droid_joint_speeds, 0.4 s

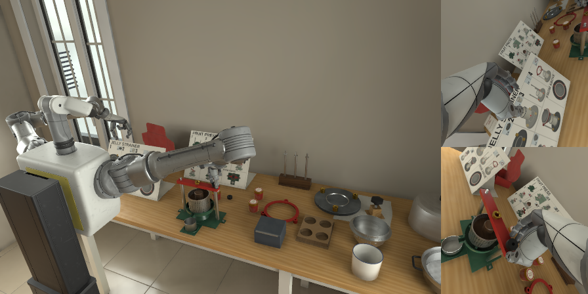R joints 95 91 -121 113 -68 19 158, 524 -317 220, 0 0 -100, 76 65 0, 36, tips 14 24 134, 26 76 135, 6 76 135, -11 45 64. L joints 61 85 -51 121 90 -56 14, 605 310 343, 0 0 -100, -78 63 0, 42, tips 14 -22 134, 25 -80 135, 7 -80 135, -11 -43 71. Torso joints 779. Base. Camera -560 -941 995, 80 43 -43, 44 -89 -6

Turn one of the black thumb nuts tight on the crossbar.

[-0.44, 0.01, 0.44, -0.12, 0.71, 0.28, -1.21, 0.64, 0.000, 0.004, 0.001, 0.000, 0.000, 0.000, 0.000, 0.000, 0.000, 0.000, -0.002, 0.007, 0.00, 0.00, 0.00, 0.00, 0.00, 0.00, 0.00, 0.60, 0.000, 0.000, 0.000, 0.000, 0.000, 0.000, 0.000, 0.000, 0.000, 0.000, 0.000, 0.000, 0.000, 0.000, 0.000, 0.000]
